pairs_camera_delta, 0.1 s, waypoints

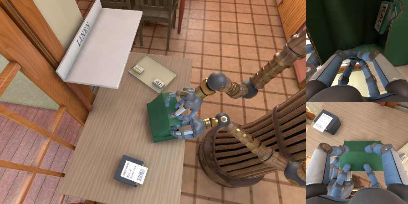R 115 47 916, -58 49 65, 43 -50 75, 74, tips 0 -47 179, 47 0 179, 0 47 179, -47 0 179. L 116 167 974, -97 23 9, 2 -28 96, 4, tips 0 12 178, 11 1 177, -2 -11 178, -14 0 179. Base. Camera 1079, -3 -48 -88

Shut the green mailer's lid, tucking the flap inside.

R: position x=+1 y=+0 z=-1 thumb thumb_x=+0 thumb_y=+0 thumb_z=+1 index index_x=+0 index_y=+0 index_z=+0 middle middle_x=+0 middle_y=+0 middle_z=+0 ring ring_x=+0 ring_y=+0 ring_z=+0 | L: position x=+0 y=+0 z=+1 rotation rx=-0.6 ry=+0.0 rz=+0.5 grip=+2 thumb thumb_x=+0 thumb_y=+2 thumb_z=-1 index index_x=+1 index_y=+0 index_z=-1 middle middle_x=+1 middle_y=-2 middle_z=-1 ring ring_x=-1 ring_y=+0 ring_z=-1 | base forward=+1 left=+0 turn_left=+0.0
